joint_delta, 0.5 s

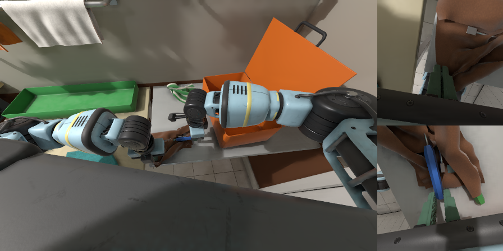R joints 107 8 -101 92 80 -78 -20, 440 27 814, 0 -1 -100, 96 29 0, 15. L joints 78 48 -78 136 61 -95 101, 319 175 809, 0 0 -100, 29 -96 0, 2. Torso joints 414. Base. Head 9 57. Camera 179 11 1307, 53 9 -84, 16 -99 0

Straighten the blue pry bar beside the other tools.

R510522508518508492493485 L500500500500500500500499 B500500500 E500500
